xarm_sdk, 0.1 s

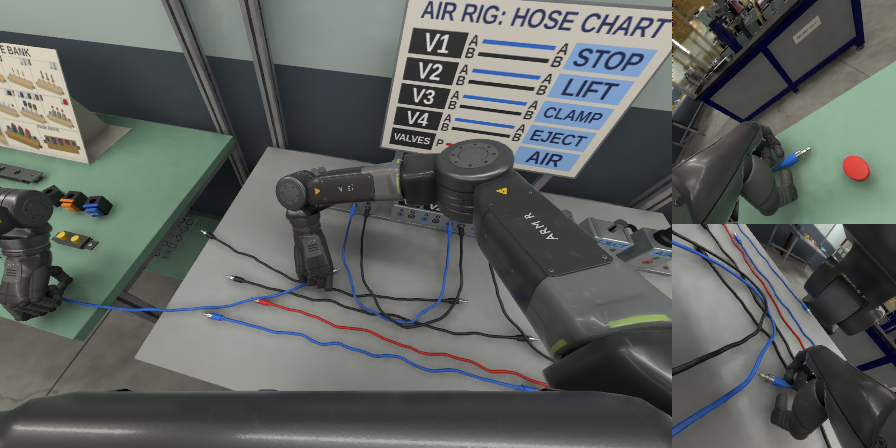R 319 33 859, 0 0 -100, -96 -27 0, 9, tips 18 30 106, 18 64 108, 7 43 74, -10 40 66, -21 39 60. L 256 608 876, 0 0 -100, 99 -15 0, 9, tips 18 -29 106, 18 -64 108, 6 -43 74, -10 -40 66, -21 -39 60. Base. Head 0 54. Camera 69 3 1426, 58 0 -82, 0 -100 0
right.set_servo_cartesian([319.3, 33.3, 858.8, 179.8, 0.0, -74.5])
right.set_gripper_position(79)
right.move_thumb(17.7, 29.9, 106.1)
right.move_index(17.8, 64.1, 108.0)
right.move_middle(6.5, 43.5, 74.3)
right.move_ring(-9.6, 40.1, 65.8)
right.move_little(-21.2, 39.1, 59.6)
left.set_servo_cartesian([255.6, 607.7, 875.7, -179.9, 0.2, 81.7])
left.set_gripper_position(81)
left.move_thumb(17.7, -29.5, 106.1)
left.move_index(17.9, -64.1, 107.5)
left.move_middle(6.5, -43.2, 74.4)
left.move_ring(-9.8, -40.0, 66.0)
left.move_little(-21.1, -39.1, 59.7)
base.move(0.0, 0.0, 0.0)
head.move(-0.1, 54.1)

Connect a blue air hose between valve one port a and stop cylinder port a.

right.set_servo_cartesian([319.4, 33.3, 858.7, 179.8, 0.0, -74.5])
right.set_gripper_position(17)
right.move_thumb(17.7, 34.9, 106.0)
right.move_index(18.8, 58.9, 108.0)
right.move_middle(6.5, 43.5, 74.4)
right.move_ring(-9.6, 40.0, 65.8)
right.move_little(-20.7, 39.1, 59.0)
left.set_servo_cartesian([255.8, 607.8, 875.0, -179.9, 0.3, 81.7])
left.set_gripper_position(20)
left.move_thumb(17.7, -34.4, 106.1)
left.move_index(17.9, -59.1, 107.5)
left.move_middle(6.5, -43.3, 74.6)
left.move_ring(-9.9, -39.9, 66.0)
left.move_little(-21.5, -39.4, 59.4)
base.move(-0.1, 0.0, 0.0)
head.move(-0.2, 54.0)
